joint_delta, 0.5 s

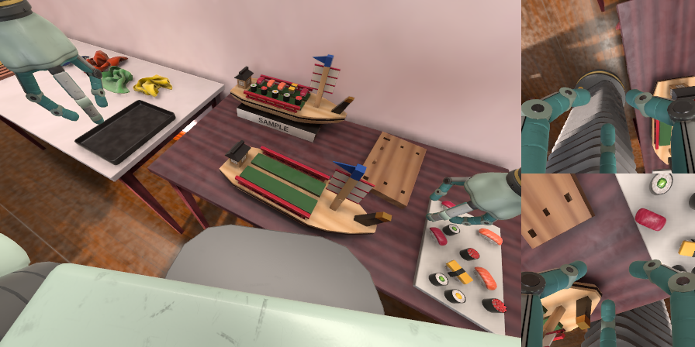R joints 71 88 -70 123 -117 96 2, 359 -409 152, 12 15 -98, -99 -7 -13, 54, tips 0 -35 147, 30 18 147, -30 18 147. L joints 128 70 -96 110 -126 147 -19, 368 391 359, 0 0 -100, 100 -6 0, 46, tips 0 31 146, 27 -16 147, -26 -16 147. Torso joints 362. Base. Camera 96 10 587, 58 8 -81, 14 -99 0

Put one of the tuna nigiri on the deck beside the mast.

R407535434360585314296499t500499500i499499500m500500500 L500500500500500500500501t500500500i500500500m500500500 B500500500
